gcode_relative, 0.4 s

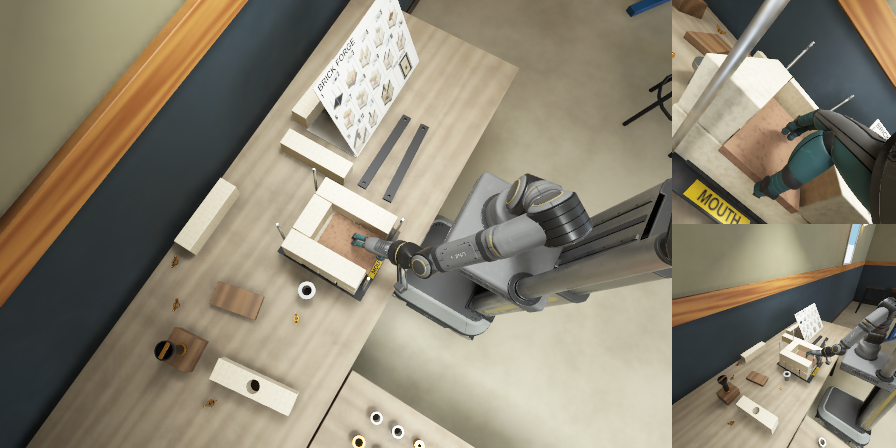R 352 275 101, 23 0 -97, 97 0 23, 72, tips 13 -4 104, 17 81 105, 4 81 106. Base. Camera 302 531 1243, 14 -23 -96, -86 -51 0

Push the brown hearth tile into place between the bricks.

G91 G1 X0.0 Y0.0 Z0.0 A0.0 B0.0 C0.0 S68.9
M100 (thumb) -0.2 1.5 0.6
